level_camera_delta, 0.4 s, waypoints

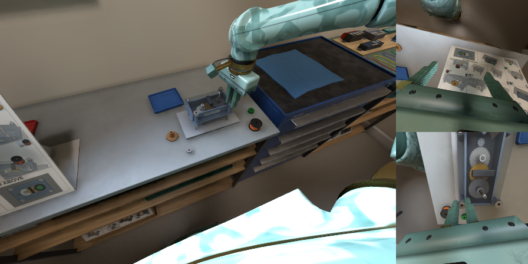R 113 353 370, 0 100 0, -55 0 83, 16. L -422 174 88, 1 100 0, -94 1 -35, 110. Base. Head -21 55. Camera 1279, 0 82 57, 100 0 0

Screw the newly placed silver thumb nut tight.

R500499500500463500510 L500500500 B500500500
